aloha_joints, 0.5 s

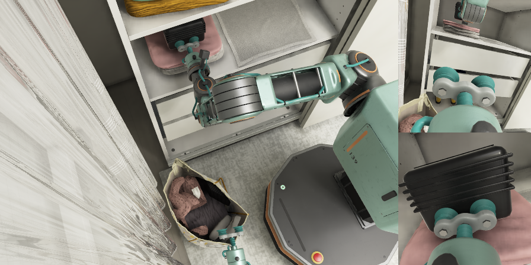R joints 114 -3 -22 116 68 3 -90, 408 -601 834, -6 -100 -1, -100 6 0, 0. L joints 49 30 114 88 30 -43 44, 495 -28 709, -19 -98 8, -98 19 -2, 40. Torso joints 450. Camera 598 90 1765, -11 -38 -92, -93 36 -3
[0.850, 0.529, 1.988, 1.531, 0.521, -0.755, 0.765, 1.00, 1.989, -0.058, -0.391, 2.027, 1.182, 0.060, -1.566, 0.00, 0.450]

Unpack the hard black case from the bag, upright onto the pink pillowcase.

[0.854, 0.518, 1.983, 1.526, 0.522, -0.744, 0.765, 1.00, 1.977, -0.041, -0.400, 2.013, 1.176, 0.074, -1.568, 0.00, 0.450]
